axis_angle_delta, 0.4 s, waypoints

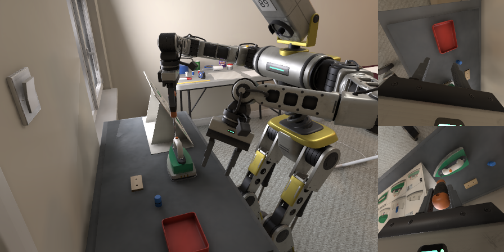R 493 -108 261, 0 0 -100, 48 88 0, 33. L 507 240 191, 41 2 -91, 74 -59 32, 54. Base. Camera 783 717 574, -35 -83 -43, -91 41 -4

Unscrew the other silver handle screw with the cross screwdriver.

right position: 0.2 0.1 -0.2; rotation: 0.00 0.00 -1.00 50.8; gripper: 0.0
left position: 0.0 0.0 0.0
base: 0.0 0.0 0.0
